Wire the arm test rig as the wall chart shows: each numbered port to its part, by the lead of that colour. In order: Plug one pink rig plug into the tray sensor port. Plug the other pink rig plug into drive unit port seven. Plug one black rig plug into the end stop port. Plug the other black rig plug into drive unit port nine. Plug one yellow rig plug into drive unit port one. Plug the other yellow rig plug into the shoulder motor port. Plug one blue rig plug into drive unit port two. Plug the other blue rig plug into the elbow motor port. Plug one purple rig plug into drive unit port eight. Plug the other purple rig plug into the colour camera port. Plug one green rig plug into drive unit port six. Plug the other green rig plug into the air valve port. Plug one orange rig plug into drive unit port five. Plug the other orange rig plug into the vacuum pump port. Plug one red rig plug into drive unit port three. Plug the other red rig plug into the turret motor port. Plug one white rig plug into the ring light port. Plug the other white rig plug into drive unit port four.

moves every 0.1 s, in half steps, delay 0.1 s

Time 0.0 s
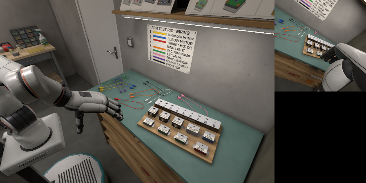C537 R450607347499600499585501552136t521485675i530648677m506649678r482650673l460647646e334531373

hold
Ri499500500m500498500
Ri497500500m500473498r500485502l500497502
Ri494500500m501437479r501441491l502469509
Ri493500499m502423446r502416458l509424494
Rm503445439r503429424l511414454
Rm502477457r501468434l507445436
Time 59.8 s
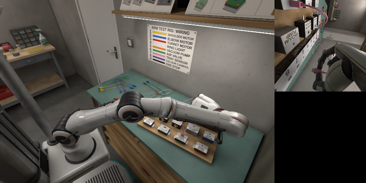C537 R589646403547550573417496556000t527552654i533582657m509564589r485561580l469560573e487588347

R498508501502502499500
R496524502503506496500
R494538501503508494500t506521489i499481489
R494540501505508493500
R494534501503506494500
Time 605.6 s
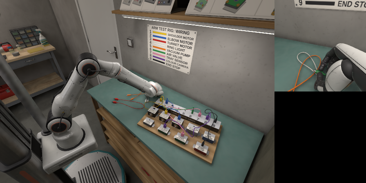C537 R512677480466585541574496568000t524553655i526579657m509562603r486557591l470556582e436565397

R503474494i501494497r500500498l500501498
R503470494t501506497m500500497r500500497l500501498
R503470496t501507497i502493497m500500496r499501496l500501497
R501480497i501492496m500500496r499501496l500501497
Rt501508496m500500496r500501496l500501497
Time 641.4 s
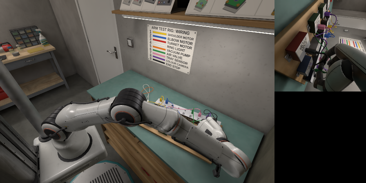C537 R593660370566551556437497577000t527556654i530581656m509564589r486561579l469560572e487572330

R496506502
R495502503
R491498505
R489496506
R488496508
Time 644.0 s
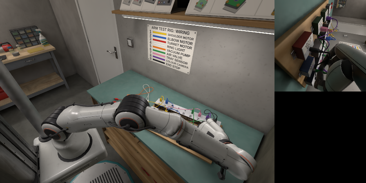C537 R593662370561551561430498571000t525556654i526581656m509564589r486561579l469560572e489578329

hold
R497502499i501492496
hold
R496504500
R495504498
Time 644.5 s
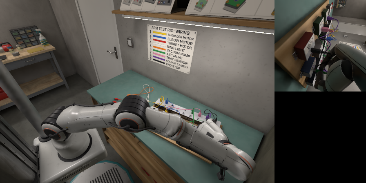C537 R593662370561551561430498571000t524556654i526582657m509564589r486561579l469560572e490578329

R495504498t502507497
hold
hold
R497498499t503513494i503487493m500499501r500500501l501499501
R497492499t504520490i504481489
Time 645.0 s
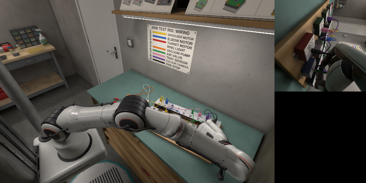C537 R593663369561551561430498572000t524556654i526582656m509564589r486561579l469560572e489578329

R498490501t504520489
R498488501i504480489
R496488502m500501499r500500499l500501500
R497490499t503520489
hold
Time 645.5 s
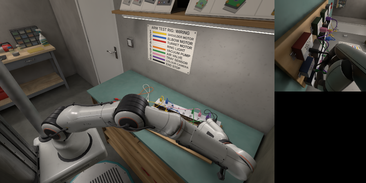C537 R593661369561551561430498572000t525556654i526581656m509564590r486561580l469559573e489577329

hold
hold
R499496503
R501496502
R501496502
R503496501
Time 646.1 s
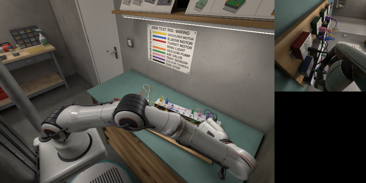C537 R593660369561551561430498572000t525556654i526581656m509564589r486561580l469560572e489577329

R504496503
R504496503
R504496503
R503496501
hold
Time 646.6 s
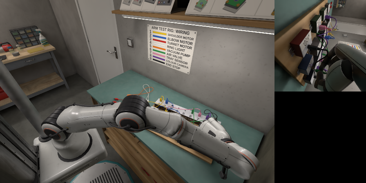C537 R595660370561551561430498571000t525556654i526581656m509564589r486561580l469560572e490579329

R498498501
R498500501
R498502501
hold
R497500499
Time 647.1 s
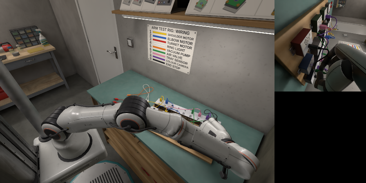C537 R595660370561551561430498572000t525556654i526581656m509564589r486561580l469560572e490579329

R497502499
hold
R498500501
R496502502
hold
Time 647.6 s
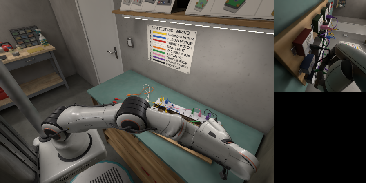C537 R595661370561551561430498572000t525556654i526581656m509564589r486561580l469560572e490580329

R491500500
R488498499
R488496499
R491496500
R490496498
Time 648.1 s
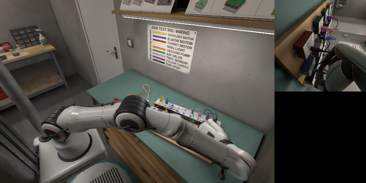C537 R594662370561551561430498572000t525556654i526581656m509564589r486561580l469560572e490578329

R488498499
R487498500
R487498500
R488496499
R488496499
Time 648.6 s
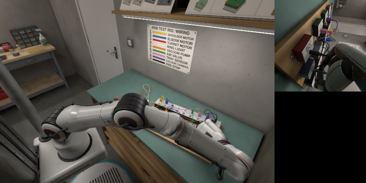C537 R591662369561551561430498572000t525556654i526581656m509564589r486561580l469560572e489576329

R486498498
R491498500
R500498500
R507498501
R508498503
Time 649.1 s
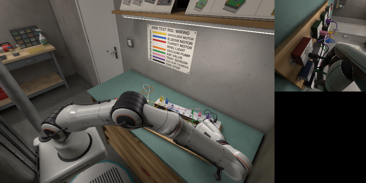C537 R590661369561551561430498572000t525556654i526581656m509564589r486561580l469560572e488574329

R508496503
R506496503
R505496502
hold
hold
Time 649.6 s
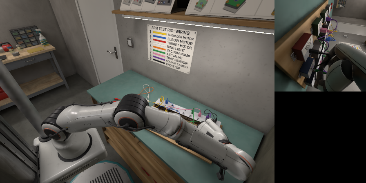C537 R592661369561551561430498571000t525556654i526581656m509564589r486561580l469560572e489577329

hold
Rt503517491i503484492
R498498501502502499500t503514492i503487493
Rt503512493i502488494
R496500502500502500500t502511494i502489495
R496504502t502510495i501490495
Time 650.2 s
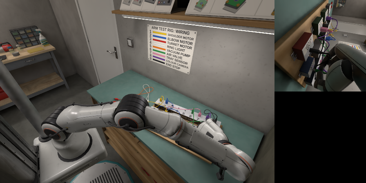C537 R593661369562550561431498572000t526556654i526581656m509564589r486561580l469560572e489577329

R496506502t502510495i502491495
R497506499t502509496i502491496
R495506498i502492496
Ri501492496
Rt502508496
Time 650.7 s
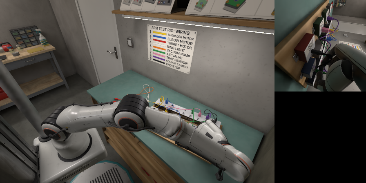C537 R592663369562550560431498572000t525556654i526581657m509564589r486561580l469560572e489577329

hold
hold
Rt502514493i502488494m500499501r500500501l501499501
R495502498t504520489i504481490
R496502497t504521488i504481489r499500500l501500500
R496504497
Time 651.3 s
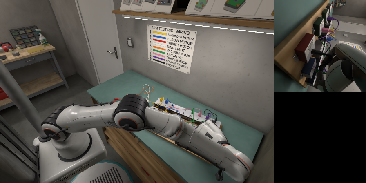C537 R592663369562551560431498572000t525556654i526581656m509564590r486561581l469559573e489577329

R496506497m500501499r500501499
R498508496r500501499
R496510497
R495512498
R495512498
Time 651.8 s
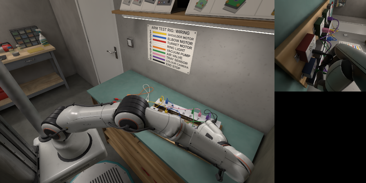C537 R592663369562550560431497572000t525556654i526581657m509564589r486561580l469559572e489578329

R497512499
R499512498t503520488i504480488
R501514497
R499514498
R497514499
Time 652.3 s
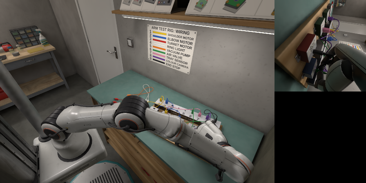C537 R592664369562550561431497572000t524557654i527582657m509564589r486561580l469559572e490579329

R497512499
hold
R498510496
R499510494
hold
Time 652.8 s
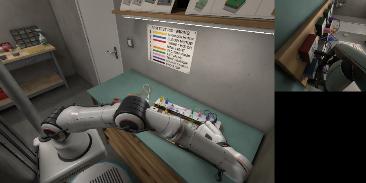C537 R592665369562550560431497573000t524557654i528582657m509564589r486561580l469559572e490579329

R497512495
R495512496
hold
hold
R495502498t504517490i502481489m500499501r500499500
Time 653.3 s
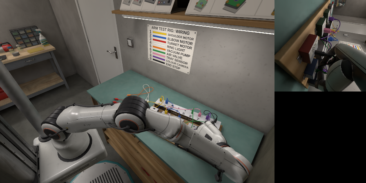C537 R592665369562550560431497573000t523557654i527582657m509564589r486561580l469559572e490579329

R494494501t502505495i500491494m500498507r500497504l500500503
R494494501t501492499i499503498m500496512r500497510l501498506
Rt500488501i498508500m500499510r500497512l501496510
Rt500488502i498510501m500501509l501497508
R495494498t500493501i498506501m500501506r500499504
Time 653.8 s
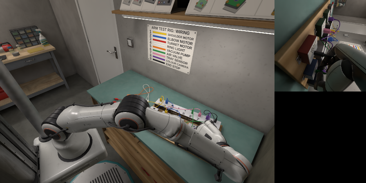C537 R592665369562551560431498573001t525550653i526584655m509561600r486558589l469557579e489577329

R486484491t500498500i499501500r500500502l501500502
R479470482i500499500
R477448478
R479432482497496499500l500500501
R486428491486486494500
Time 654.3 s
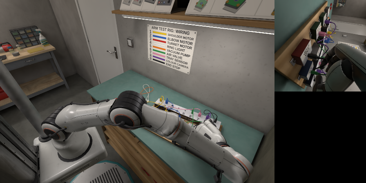C537 R588658365562550560431498573011t524544654i525590656m509562605r486557594l470556584e486571327

R495436498472474490500
R497456504461464486500
R500476504456460485500
R501482506453460484500
R501484506451460485500
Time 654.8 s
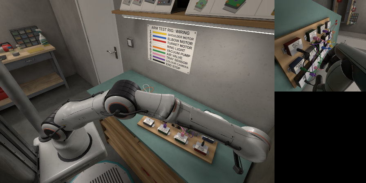C537 R586645364553560560417523551010t524544654i525590656m509562605r486557594l470556585e484564332

R501484506451460487500
R501482506449460488500
R500482509450462490500
R500482509448462491500
R499484512447464494500
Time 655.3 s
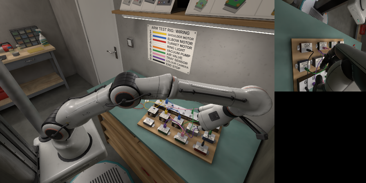C537 R587642364542578547412547501010t524544654i525589656m509562605r486557594l470556585e485564344

R499484512445464495500
R500486509444466497500
R500486509443468498500
R501486511444468500500
R499488512446470501500
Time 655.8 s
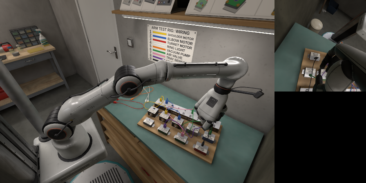C537 R587638364534592517423538449010t524544654i525589656m509562605r486557594l470556585e485565360

R499492507451476501500
R499492507455480501500
R498494505462484501500
R498496505470486502500
R499498503479490502500
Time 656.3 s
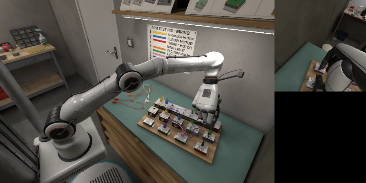C537 R587635364533593485438510423010t524544654i525589656m509562605r486557594l470556585e485569372

R496498502487494500500
R497498499493498499500
hold
hold
hold
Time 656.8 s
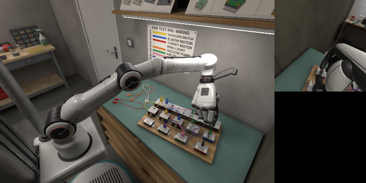C537 R587635364533591477442500419010t524544654i525589656m509562605r486557594l470556585e484570375

hold
hold
R497500499
R496500497
R496500497
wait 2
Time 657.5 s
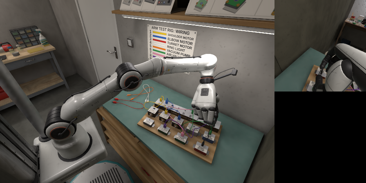C537 R587635364533591477442500419010t524544654i525589656m509562605r486557594l470556585e484570375

R490494507503494505500t500501500i500499500
R483490515506486512500t501505498i501495498m500500497r500500497l500500498
R475484522511480517500t500502499i500498499m499500500r500500499l501500500
R471480526516474521500t501505498i501495498m500500497r500501497l501500498
R464476535520466526500t500498501i500502501m500500502r500500502l500500501
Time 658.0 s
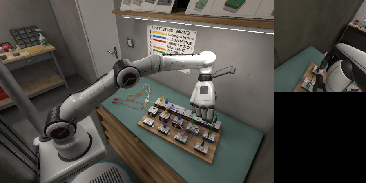C537 R583634369526596486452500412006t525547653i525587655m509561604r486557592l470556584e482566375

R456474541523462526500l500500501
R452472547525458527500
R452472550528454528500
R450476551528452528500
R450480551526452525500
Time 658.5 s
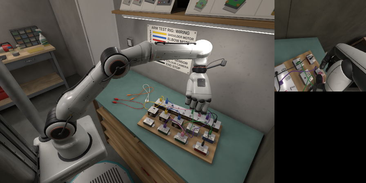C537 R570627383499599513488513402008t525545654i525588656m509562606r486557594l470556585e473552372

R451488553527452522500
R450494555527450522500
R449498558527448522500
R449498558528448519500
R449500558530450518500
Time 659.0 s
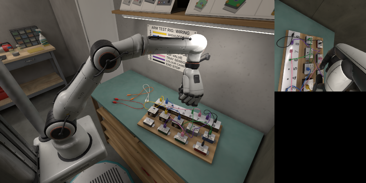C537 R555626399467590529529538412008t525545654i525588656m509562606r486557594l470556585e466544370

R447500559529448517500
R448500561527448513500
R447500563529448512500
R446502562531448511500
R446500562531448508500
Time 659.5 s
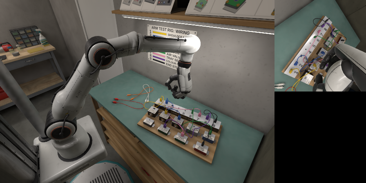C537 R539626416440575526557564449008t525545654i525588656m509562606r486557594l470556585e462541371

R445498563530450505500
R445500563531450504500
R444500565533448503500
R444500565532448501500
R441498564533450499500
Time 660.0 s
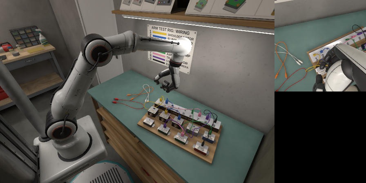C537 R523626433426566511567575502008t525545654i525588656m509562606r486557594l470556585e458539373

R441498564532452497500
R441496564534452496500
R439498565535452493500
R439502565537452492500
R438510564535452493500
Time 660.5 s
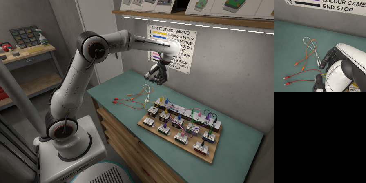C537 R507626451427568494555563555008t525545654i525588656m509562606r486557594l470556585e454537377

R441534560537452494500
R444560556538454496500
R445580555539454498500
R444584554540458495500
R442588553541460492500
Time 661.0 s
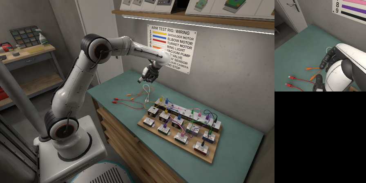C537 R492640467436575485521536591008t525545654i525588656m509562606r486557594l470556585e455541384

R445586551539464489500
R453582545535472489500
R461574534529480491500
R474564520520488494500
R487556509512494496500
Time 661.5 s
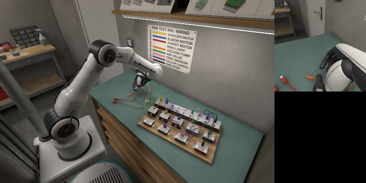C537 R480662480446584492493506600008t525545654i525588656m509562606r486557594l470556585e458550394

R492544502
R496528497
R498514496502502499500
hold
hold
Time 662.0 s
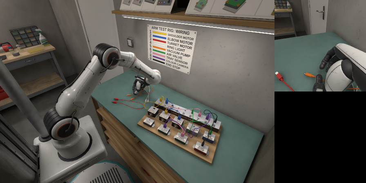C537 R478671481447585494491502600008t525545654i525588656m509562606r486557594l470556585e461555397

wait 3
R501496497
hold
hold
R501498497
hold
R499502498t500502500i500498500
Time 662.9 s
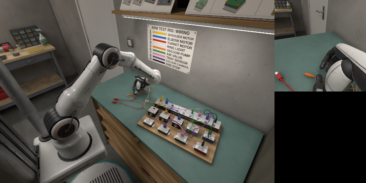C537 R479671481447585494492502600008t525545654i525588656m509562606r486557594l470556585e461554396

R495518496500496500500t500504499i500498499m500500499r500500499l500500499
R492534493500494500500t500502500i500498500m499500500l501500500
R492536493500496500500t500503499i500498499m500500499l500500499
R493526495500496500500t500506498i500494498m500500496r500500496l500501497
R491514496t500499501i500500501m500500501r500500501l500500501
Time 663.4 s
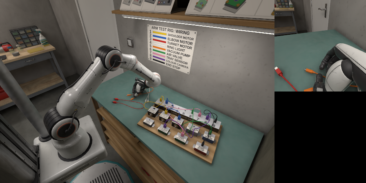C537 R477678480447585492488502599004t525549653i526586656m509561605r486557593l470556584e462558398

R488510495l500500501
R485504497
R482500496
R478500493
R477500494i499500500
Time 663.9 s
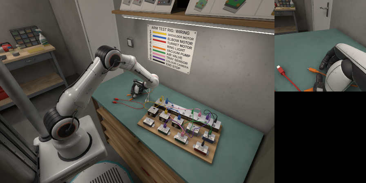C537 R474680479448585492487502599005t525547655i526586657m509561606r486557594l469556584e462558399

R475502495t499499500l501500500
R475502495
R482502496
hold
Ri499501501
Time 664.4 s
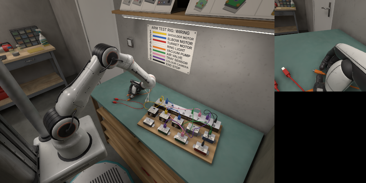C537 R469680479448585492487502599005t524547654i525586656m509561606r486557594l470556585e459555399

Rt500499501
Rt500502501i500498501
Rt500505500i500496500
R498500496t500505500i500495500
Rt500504500i501495500
Rt500503500i501495500
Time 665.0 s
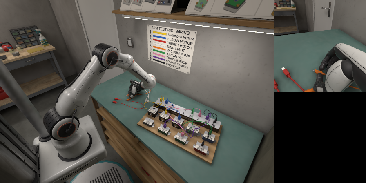C537 R469680479448585492487502599000t524551654i525583657m509561606r486557594l470556585e459555399

Rt500503500i501495500
Rt500502499i500496498m500501499r500500499
Rt501511494i502488493m500500496r500500496l500500497
Rt502519490i503481489m500499495
Ri504482489m500500495r500500496l501501496
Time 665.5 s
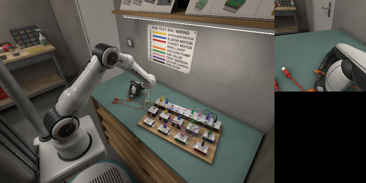C537 R469680479448585491487502599000t525553654i526579656m509562604r486557593l470556584e459555399

Rt502515493i502485492m500500495r500500496l501501496
Rt502518491i501483490m500500495r500500496
Rt503520490i503481489m500500496r500501496l500501497
Rt503521489i503480488m500500496r500501496l500501497
Ri504480488m500500496r500501496l500501497
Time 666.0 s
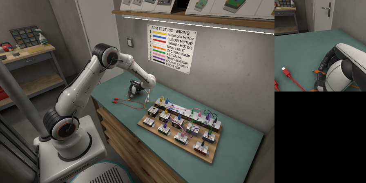C537 R468680479447585492487502599000t524553654i526578656m509561596r486557586l470557578e459555399

Rm500500496r500501496l500501497
Rm500501497r499501497l500501497
R498494496
R498486496m500502498r499502498l500501498
R499478498t503520489i503481488m500502498
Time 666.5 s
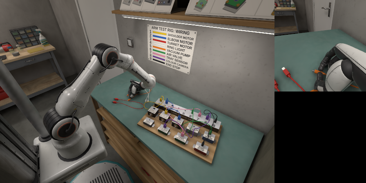C537 R469680479448585491487502599000t524553655i527578657m509562591r486558581l469559573e459555399

R499472498t502516492i502485491m500502498r500502498l500501498
R499468498t501511495i501489494m500501497r500502498
R499470498t502510495i502490495m500500499
R501480497
Rm500500501l501499501
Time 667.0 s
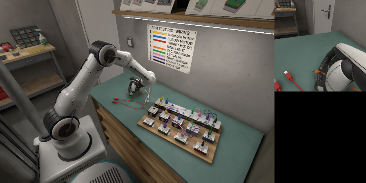C537 R468673479448585492488502599000t524553655i526578657m509564587r486561578l468560571e457551397

Rm500500501
R499498498
hold
R501496497
R513484495501504506500
R529470496502508512500
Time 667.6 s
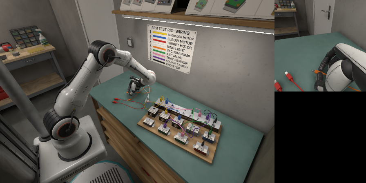C537 R469672479447584492488502599000t524553655i526578657m509564588r486561579l469559572e457551397

R545456495502510517500t502511495i502489494r500500501
R555446494500512522500t502510495i502490494
R568432492499514525500i502490495
R579422491501518524500t502512494i502488493
R585412490502524521500t502515493i502486492
